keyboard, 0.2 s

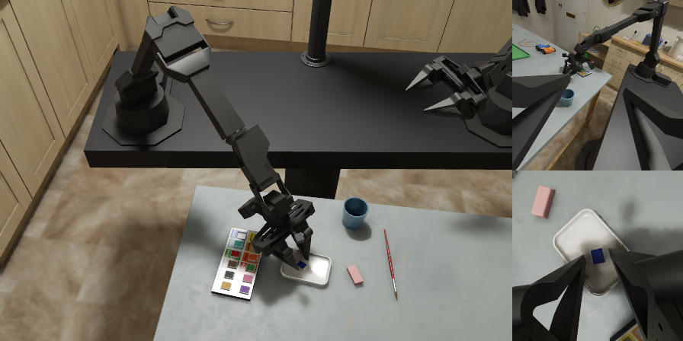R 93 887 531, 37 87 -33, -68 1 -73, 30. L 340 661 775, -91 23 -34, -35 0 94, 66. Camera 1709, 0 75 66, 100 0 0

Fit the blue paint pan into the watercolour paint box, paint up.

R> d1 r1 s1 x18
